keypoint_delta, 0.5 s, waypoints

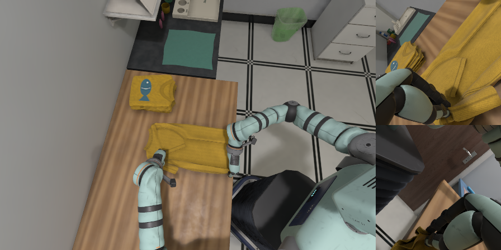R 186 859 108, -3 97 -23, -12 -23 -97, 0, tips 12 28 104, 18 39 104, 3 38 105. L -109 799 143, -7 99 -10, -13 -11 -99, 0, tips 11 -34 105, 18 -40 105, 4 -42 105. Base. Camera 901, 0 93 36, 100 0 0

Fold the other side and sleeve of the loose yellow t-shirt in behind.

R502498505499499495499498495t507540476i495474482m502487491 L499492501498500502498500502t508461474i496525484m501514491 B500500500
